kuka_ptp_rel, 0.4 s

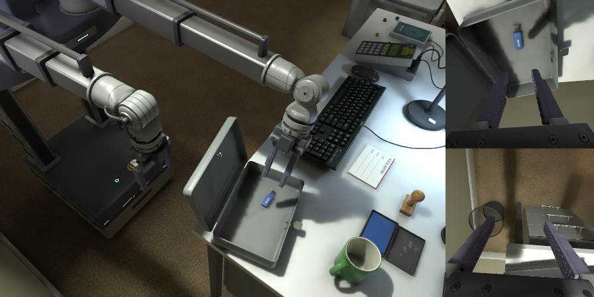R joints -3 106 117 0 -90 3, 672 -140 105, 0 0 -100, 0 100 0, 80. L joints -3 235 238 23 -89 -87, 922 24 124, 0 -39 -92, 100 0 0, 38. Torso joints 594. Camera 1066 -405 791, -36 50 -79, 81 59 1

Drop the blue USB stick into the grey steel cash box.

R: PTP_REL {A1 0.06, A2 -0.2, A3 -0.1, A4 -0.02, A5 0.01, A6 -0.05}
L: PTP_REL {A1 -0.04, A2 0.1, A3 0.1, A4 -0.47, A5 0.01, A6 0.07}
SET_torso({t1 1.9})
